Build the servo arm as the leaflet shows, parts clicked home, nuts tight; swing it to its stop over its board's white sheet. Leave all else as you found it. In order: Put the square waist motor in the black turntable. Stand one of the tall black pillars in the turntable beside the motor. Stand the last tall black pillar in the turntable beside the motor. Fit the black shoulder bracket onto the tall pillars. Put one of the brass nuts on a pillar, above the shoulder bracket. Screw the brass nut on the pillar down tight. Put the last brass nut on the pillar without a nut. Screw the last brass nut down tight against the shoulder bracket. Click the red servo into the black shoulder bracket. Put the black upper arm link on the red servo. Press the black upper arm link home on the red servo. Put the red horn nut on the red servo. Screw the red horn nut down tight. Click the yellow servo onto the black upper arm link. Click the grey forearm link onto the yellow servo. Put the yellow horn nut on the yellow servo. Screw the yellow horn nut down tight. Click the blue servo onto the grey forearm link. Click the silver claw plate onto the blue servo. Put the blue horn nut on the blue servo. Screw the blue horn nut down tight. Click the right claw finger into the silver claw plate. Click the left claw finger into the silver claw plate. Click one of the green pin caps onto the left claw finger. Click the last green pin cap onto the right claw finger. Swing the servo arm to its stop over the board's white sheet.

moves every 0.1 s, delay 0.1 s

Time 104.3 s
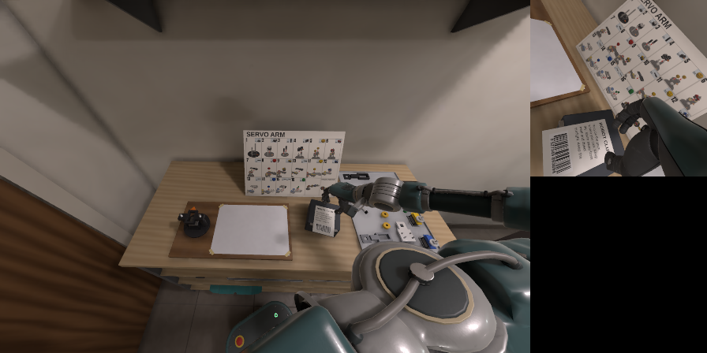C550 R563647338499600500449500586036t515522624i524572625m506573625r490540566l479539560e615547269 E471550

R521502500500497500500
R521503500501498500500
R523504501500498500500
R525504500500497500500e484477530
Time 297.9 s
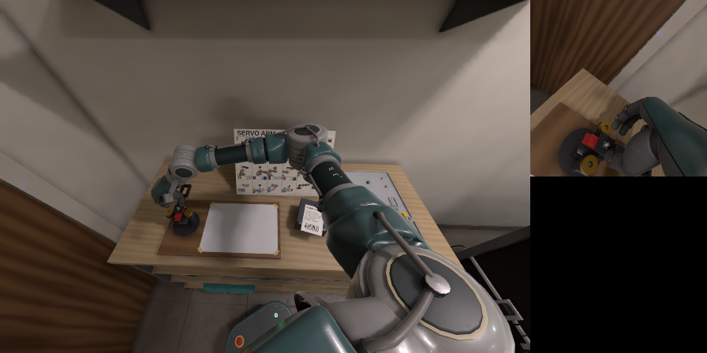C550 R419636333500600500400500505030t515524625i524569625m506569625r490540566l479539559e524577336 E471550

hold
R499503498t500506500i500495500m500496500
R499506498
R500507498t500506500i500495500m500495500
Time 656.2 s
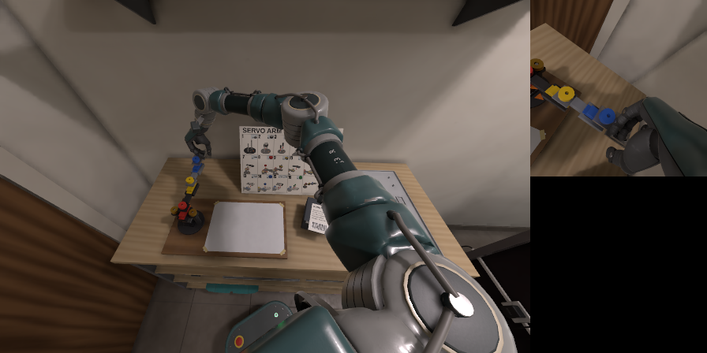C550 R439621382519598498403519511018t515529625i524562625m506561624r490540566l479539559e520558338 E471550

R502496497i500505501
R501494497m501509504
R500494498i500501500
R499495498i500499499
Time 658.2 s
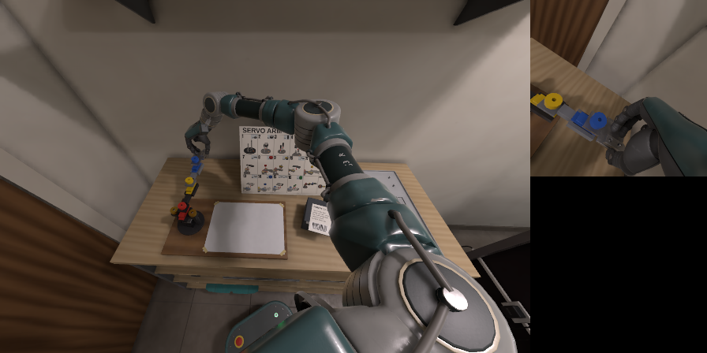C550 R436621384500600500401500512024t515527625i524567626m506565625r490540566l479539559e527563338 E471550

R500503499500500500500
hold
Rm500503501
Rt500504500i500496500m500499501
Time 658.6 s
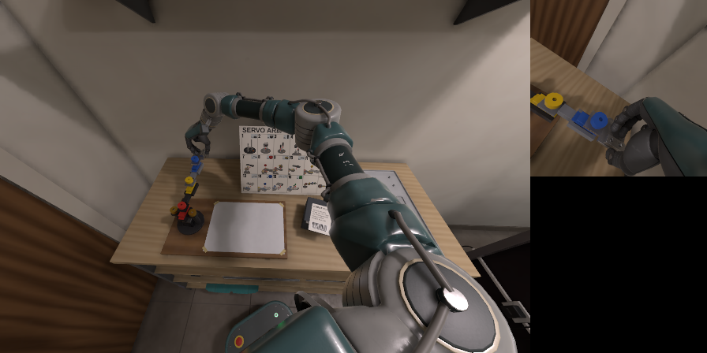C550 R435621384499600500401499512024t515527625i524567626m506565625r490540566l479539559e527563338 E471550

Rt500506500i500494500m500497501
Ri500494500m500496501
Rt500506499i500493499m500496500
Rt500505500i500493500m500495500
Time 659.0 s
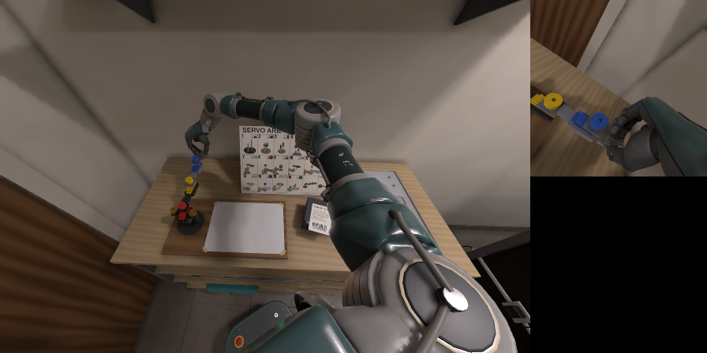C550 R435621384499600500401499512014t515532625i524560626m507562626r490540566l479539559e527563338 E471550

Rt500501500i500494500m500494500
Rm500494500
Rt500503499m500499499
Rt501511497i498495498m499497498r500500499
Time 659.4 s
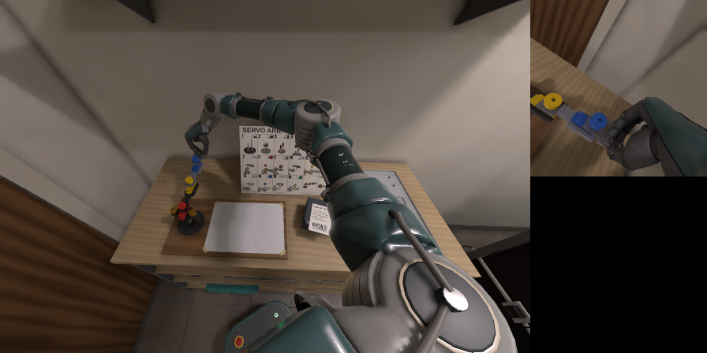C550 R435621384499600500401499512010t515532625i524556626m507557626r490540566l479539559e527563338 E471550

Rm499498498r500500498l500501498
Ri499495498r500500497
R501501498l500500498
R501499499i499494498r500501498l500500498
R501498499
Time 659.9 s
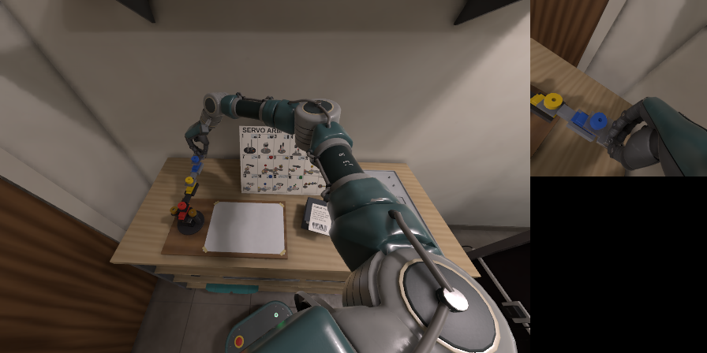C550 R435621384499600500401499512007t515535625i524557626m506557625r490540563l479540557e527563338 E471550

R501497498
Rt500504499m500498499r500500499
Rt500505498i499497499m500497499r500500498l501501499
Rt500506498i499496499
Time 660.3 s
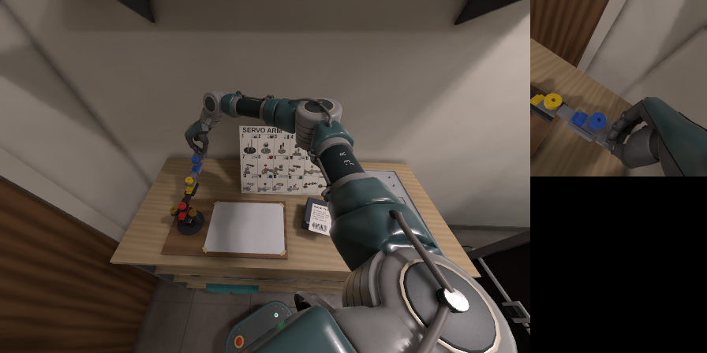C550 R436620384499600500401499512000t516540623i523553625m506556625r490541562l478540556e528562338 E471550

Rt501507497m500496498r500501498l500501498
Ri499496498l500500499
Rt500501499i500500499m500499499r500500501l500500501
Rt500491501i501508500m500506500r500498503l501498503
Rt499485503i501513501m500510501r500499505l500499504
Rt500486502i501512501m500510501r500499505l500499504
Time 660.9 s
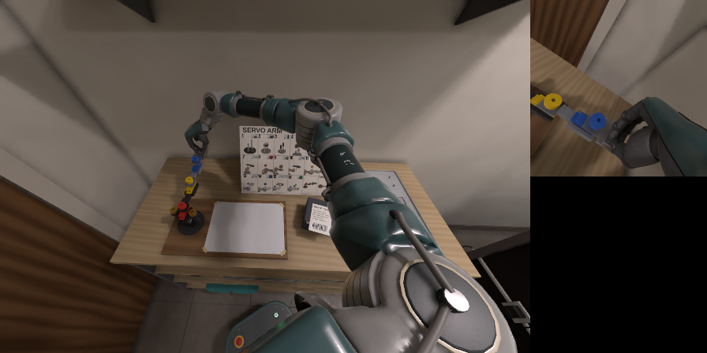C550 R436620384500600500401500512003t515539622i523556625m506558624r490540562l479539556e528562338 E471550

Rr500500502l500500502
Rr500500502l501500502
hold
R499498498
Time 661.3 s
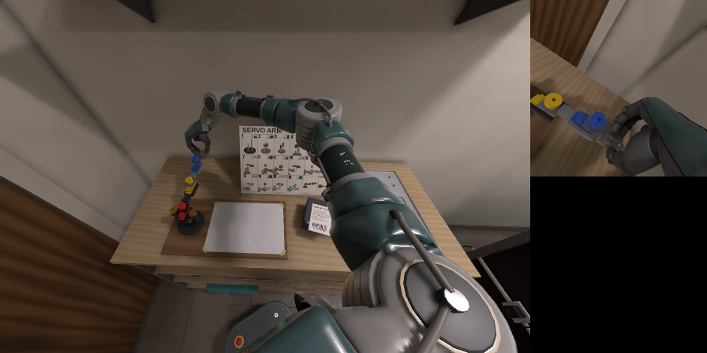C550 R436620384500600500401500512023t515528624i524566625m506566625r490540566l479539560e528562338 E471550

R499493498
R500486498
R500482498
R500481498
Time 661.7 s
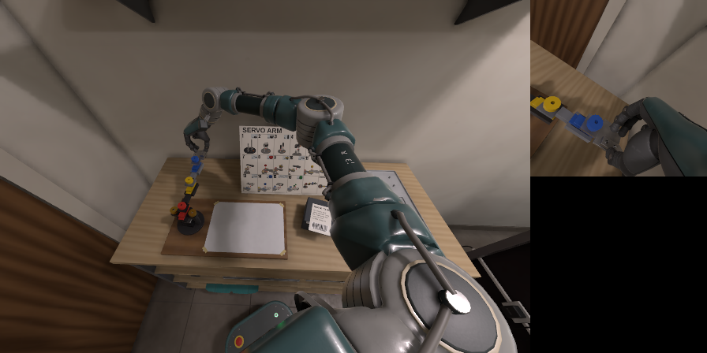C550 R436616384500600500401500512024t515528624i524566625m506566625r490540567l479539560e528561338 E471550

R500488499
hold
hold
hold
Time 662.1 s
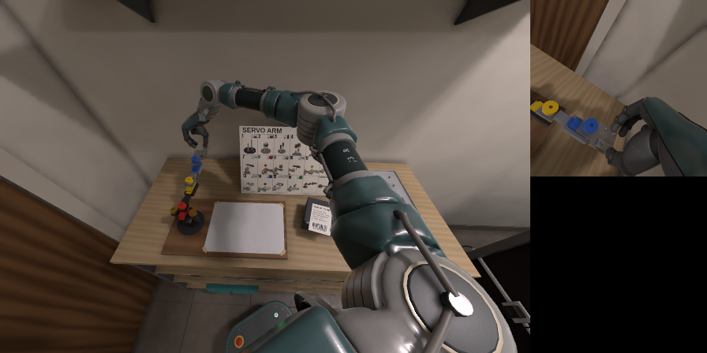C550 R436612384500600500401500512024t515528624i524566625m506566625r490540567l479539560e528559338 E471550

R513501495500505500500e516495501
R527504492500511500500e534492500
R539505491500515500500e544491498
R544507490500517500500e546490495
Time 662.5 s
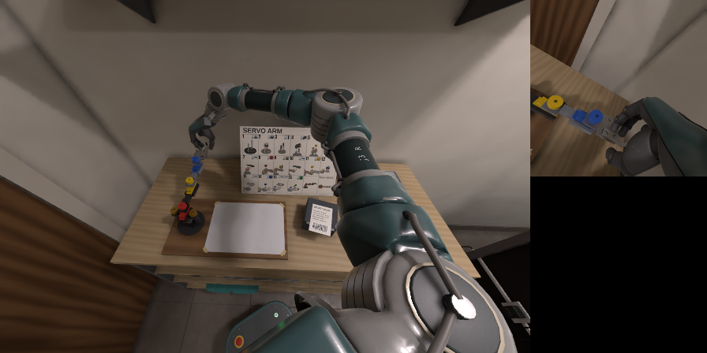C550 R444614382500600500403500523024t515528624i524566625m506566625r490540567l479539560e536557338 E471550

R546508490500518500500
R546508490500518499500
R546507490500519499500
R546508489500519500500
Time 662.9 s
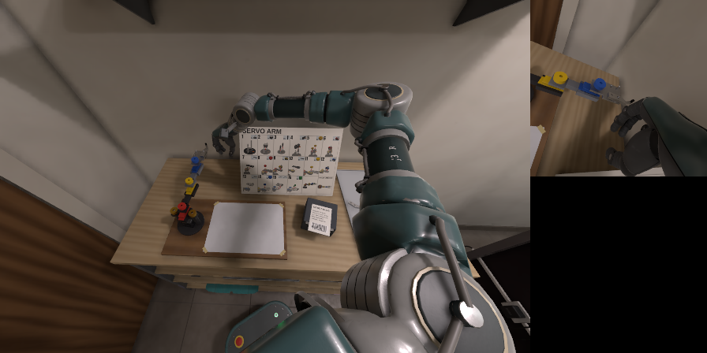C550 R464618379500600501412500548024t515528624i524566625m506566625r490540567l479539560e556553335 E471550

R546509489500519500500
R546509490499519500500
R546509490499519500500e534504481
R546509490500518499500e533505479
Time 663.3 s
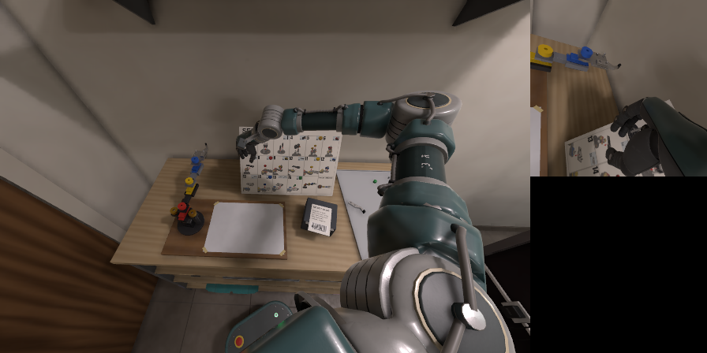C550 R484622375499600501430499572024t515528624i524566625m506566625r490540567l479539560e574554328 E471550

R545509489500518499500e532507478
R546509489500519500500e530507476
R546509490500519500500
R546510490500518499500
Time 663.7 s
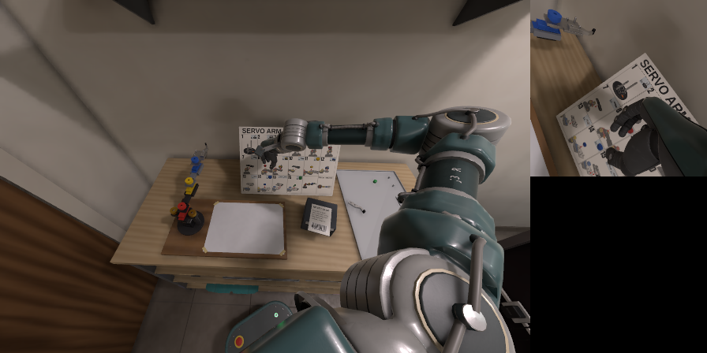C550 R505626371499600501453499588024t515528624i524566625m506566625r490540567l479539560e588556318 E471550

R546510490500518499500
R546511490500519500500
R544511490500518500500
R543511490500518500500
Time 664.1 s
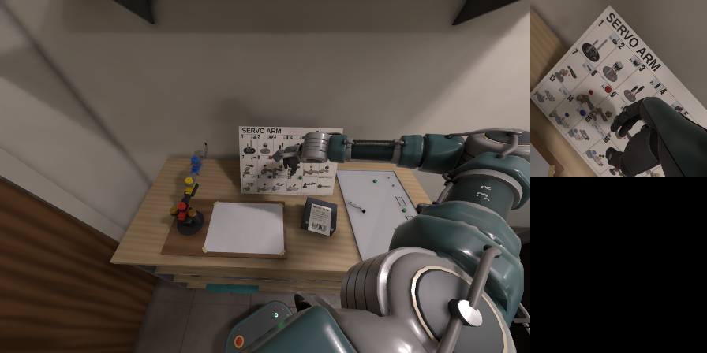C550 R525631368500600501480498598024t515528624i524566625m506566625r490540567l479539560e599559306 E471550

R545511490500519500500
R548512490499519499500
R549512490499519499500
R547513490500518499500
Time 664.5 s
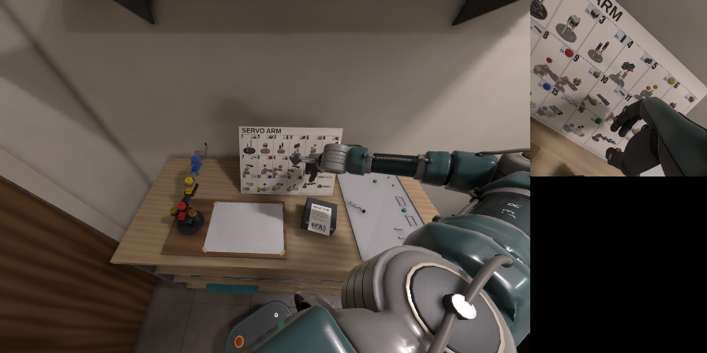C550 R546636364500600501508499600024t515528624i524566625m506566625r490540567l479539560e607560295 E471550

R546514490500518499500e510503475
R546515490500519500500e509503478
R546515490500519500500e508501479
R546518489499519500500e506502482
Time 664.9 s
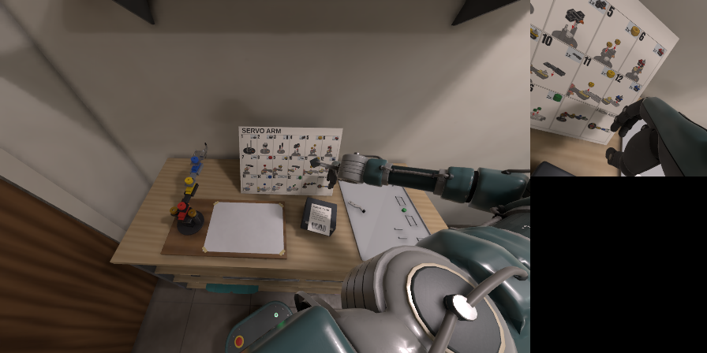C550 R566643360500600501536499593024t515528624i524566625m506566625r490540567l479539560e612561284 E471550

R545519489500519500500
R544521490500518500500
R539523491500515499500
R532525493500513499500e498495509
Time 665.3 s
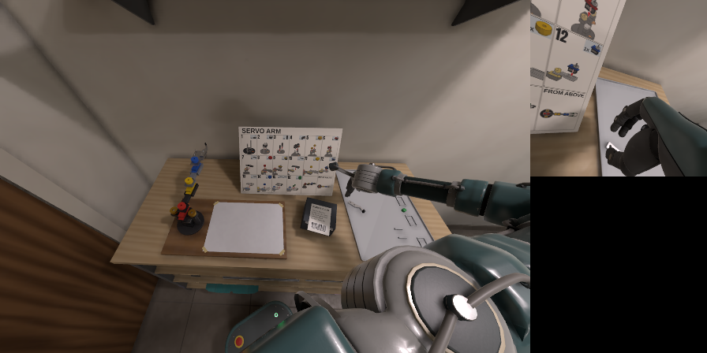C550 R586652356500600500560500580024t515528624i524566625m506566625r490540567l479539560e614562278 E471550

R520524495500509500500e495493517
R509522497500504500500e494495519
R502513498
hold
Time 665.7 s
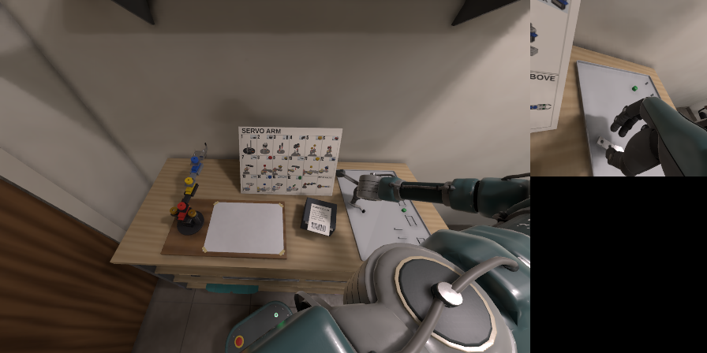C550 R594662355500600500568500573024t515528624i524566625m506566625r490540567l479539560e612559283 E471550

hold
hold
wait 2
R499500500
R499500501
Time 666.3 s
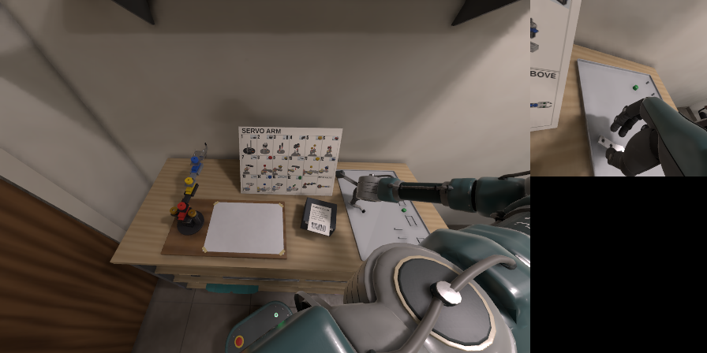C550 R594662355500600501568500573024t515528624i524566625m506566625r490540567l479539560e612559284 E471550

hold
hold
hold
R499507499
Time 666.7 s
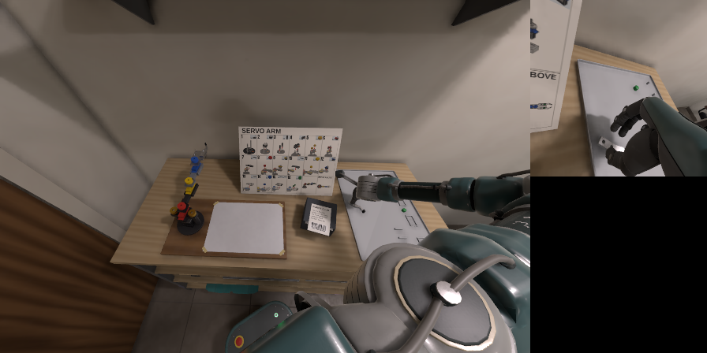C550 R594662355500600501568500573024t515528624i524566625m506566625r490540567l479539560e612559284 E471550

R499514499500501499500
R499516499e493501519
R499514499e493500517
R499508499e496501510
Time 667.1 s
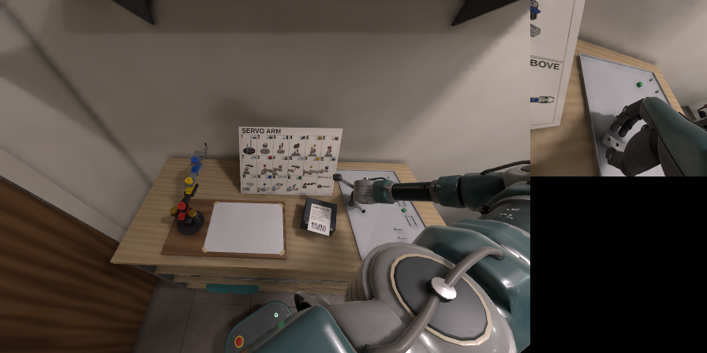C550 R594668355501600501569499573024t515528624i524566625m506566625r490540567l479539560e610560289 E471550

R500502499e499501504
Re500499502
hold
hold
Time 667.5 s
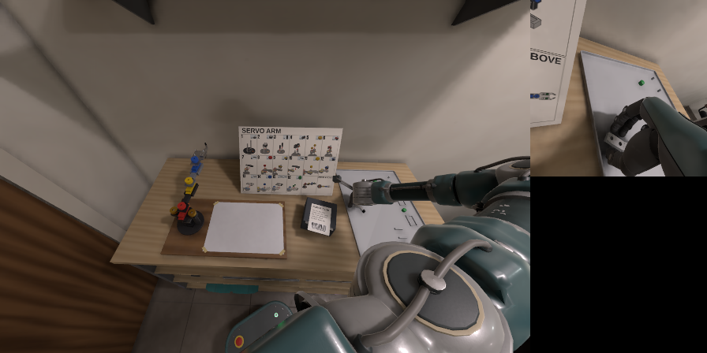C550 R594669355501600501569499573024t515528624i524566625m506566625r490540567l479539560e609559292 E471550

Rt500501500i500497500m500498500
Rt500504500i500495500m500495500
hold
Ri500495500m500495500
Rt500503500i500495500m500495500
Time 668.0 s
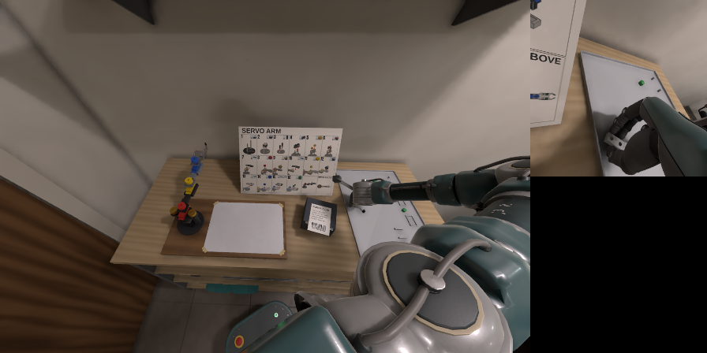C550 R594669355501600501569499573016t516531624i524562625m506562625r490540567l479539560e609559292 E471550

Ri500495500m500495500
Rt499503501i499494500m500495500
Rt499500500i499498500m500499500
Rt500505499i499497499m500498499r500500499l500500499
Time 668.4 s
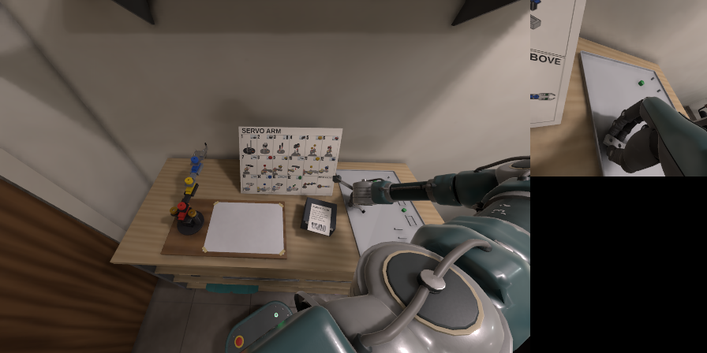C550 R594669355501600501569499573012t515531625i524557626m506558626r490540567l479539560e609559292 E471550

Rt501510497i499496498m500497498r500500497l500500497
Rt502512496i499495497m500495497
R499498499i499495498r500500497l501500497
R499494499t501512497i499493498m500494498r500500497l501501497
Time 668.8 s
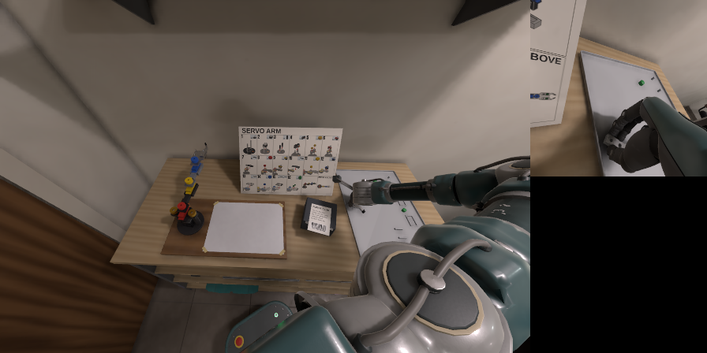C550 R594669355501600501569499573010t515533624i524557625m506558625r490540564l479539557e609559292 E471550

R500487499t501512497r500500497
R500483499r500500497l500500498
R499488499r500500497l500500498
hold
